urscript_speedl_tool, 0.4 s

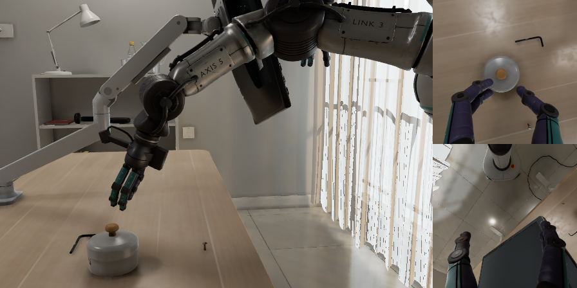R 214 -21 889, 0 100 0, -63 0 -78, 83, tips 0 -50 96, 8 49 97, -8 49 97. L -145 193 619, -37 93 7, 18 0 98, 29, tips 0 20 96, 8 -20 96, -8 -20 96. Camera 1055, 0 17 99, 100 1 0

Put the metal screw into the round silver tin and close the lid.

speedl(in_tool([0.000, 0.000, 0.000, 0.00, 0.00, 0.00]), a=5) # right
rq_move(0) # right
set_thumb([0.000, 0.000, 0.000]) # right
set_index([0.000, 0.000, 0.000]) # right
set_middle([0.000, 0.000, 0.000]) # right
speedl(in_tool([0.002, -0.010, 0.059, 0.00, 0.00, 0.00]), a=5) # left
rq_move(165) # left
set_thumb([0.000, 0.000, 0.000]) # left
set_index([0.000, 0.000, 0.000]) # left
set_middle([0.000, 0.000, 0.000]) # left
